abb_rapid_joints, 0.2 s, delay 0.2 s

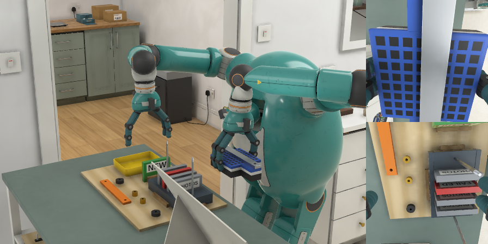R joints 104 36 -68 80 100 -99 -112, 484 -26 203, -3 0 -100, -100 1 3, 114, tips 0 -66 146, 12 65 147, -12 65 147. L joints 104 89 -78 125 107 -86 57, 370 269 202, 6 -1 -100, -100 2 -6, 95, tips 0 58 146, 12 -54 147, -12 -54 147. Torso joints 478. Base. Camera 1219 1401 797, -49 -81 -32, -86 52 0
T_ROB_R: MoveAbsJ [104.2,35.9,-68.1,79.5,99.7,-99.4,-112.3], vmax, fine, tool0;
T_ROB_R: g_MoveTo 114.4;
T_ROB_R: Set_thumb [0.0,-66.4,145.7];
T_ROB_R: Set_index [11.5,65.2,146.7];
T_ROB_R: Set_middle [-11.5,65.0,146.5];
T_ROB_L: MoveAbsJ [103.6,89.2,-77.8,125.0,107.4,-86.0,56.7], vmax, fine, tool0;
T_ROB_L: g_MoveTo 95.1;
T_ROB_L: Set_thumb [0.0,58.0,145.6];
T_ROB_L: Set_index [11.5,-54.3,146.6];
T_ROB_L: Set_middle [-11.5,-54.1,146.6];
Set_torso [477.7];
Set_base [0.0,0.0,0.0];

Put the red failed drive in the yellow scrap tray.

T_ROB_R: MoveAbsJ [104.9,33.1,-67.5,90.5,100.2,-97.4,-98.5], vmax, fine, tool0;
T_ROB_R: g_MoveTo 114.2;
T_ROB_R: Set_thumb [0.0,-66.2,145.1];
T_ROB_R: Set_index [11.5,64.4,146.4];
T_ROB_R: Set_middle [-11.5,64.4,146.1];
T_ROB_L: MoveAbsJ [103.8,89.3,-77.7,125.0,107.5,-86.1,56.7], vmax, fine, tool0;
T_ROB_L: g_MoveTo 80.5;
T_ROB_L: Set_thumb [0.0,45.0,146.5];
T_ROB_L: Set_index [11.5,-45.4,146.9];
T_ROB_L: Set_middle [-11.5,-44.0,147.5];
